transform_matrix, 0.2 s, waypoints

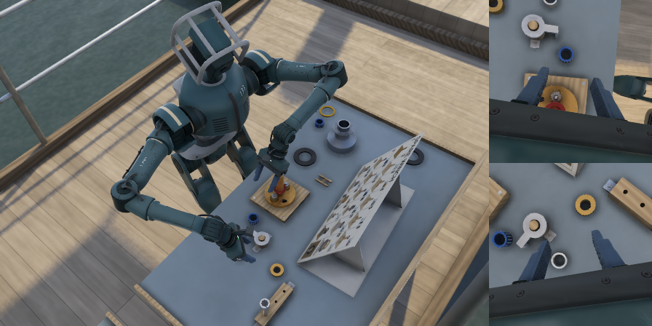R 518 -289 119, 25 43 -87, 86 -51 0, 61. L 375 -82 159, 1 -51 -86, -100 -3 0, 63. Base. Camera 1083 -711 1458, -50 39 -78, 67 74 -7
right matrix: 0.447 0.858 0.252 0.518 0.745 -0.513 0.426 -0.289 0.495 -0.002 -0.869 0.119; gripper: 0.061
left matrix: 0.023 -1.000 0.011 0.375 -0.857 -0.025 -0.515 -0.082 0.515 0.003 -0.857 0.159; gripper: 0.063
base: 0.000 0.000 0.000

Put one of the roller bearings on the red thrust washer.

right matrix: 0.447 0.858 0.252 0.517 0.745 -0.513 0.426 -0.289 0.495 -0.003 -0.869 0.118
left matrix: 0.053 -0.998 0.029 0.370 -0.856 -0.060 -0.514 -0.133 0.515 0.003 -0.857 0.135
